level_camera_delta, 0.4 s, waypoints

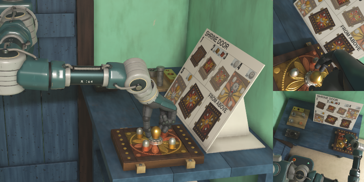R 75 589 1178, 0 100 0, 72 0 69, 41, tips 15 19 125, 24 75 125, 6 75 125, -10 40 66, -22 39 60. Base. Camera 653, 1 37 93, 100 -3 0

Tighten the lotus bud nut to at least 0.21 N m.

R500500501500397500499t500500500i500500500m500500500r500500500l500500500
